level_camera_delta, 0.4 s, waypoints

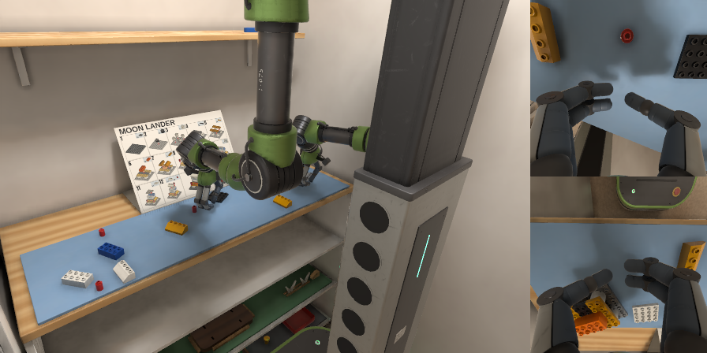R 177 571 1120, 0 100 0, -70 0 -71, 14, tips 0 -16 130, 12 15 131, -12 15 131. L -162 572 944, 1 100 0, 39 0 92, 14, tips 0 16 130, 12 -15 130, -12 -15 131. Base. Camera 626, 1 44 90, 100 -3 0

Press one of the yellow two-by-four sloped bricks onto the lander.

R500500500500500500501t500500500i500500500m500500500 L500500500500500500499t500500500i500501500m500500500 B499596498
